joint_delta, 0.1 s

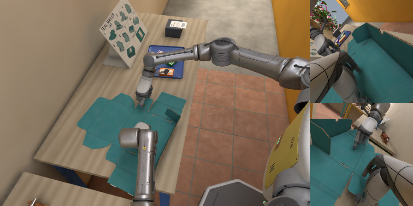R joints 68 36 -68 56 117 -66 -75, 731 -154 32, 0 3 -100, -9 100 3, 32, tips 14 16 123, 17 82 123, 7 47 80, -11 43 71. L joints 44 34 -51 100 63 -61 -24, 623 43 17, 12 1 -99, -15 99 0, 50, tips 11 -5 133, 13 -96 135, 7 -47 79, -11 -43 70. Torso joints 709. Base. Camera 283 446 957, 34 -52 -78, -86 -52 -3

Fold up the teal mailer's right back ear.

R500493502493503497496485t504520496i500501500m500500500r500500499 L496496493484507503486497t500498500i503501501m500500500r500500500 T499 B500500500
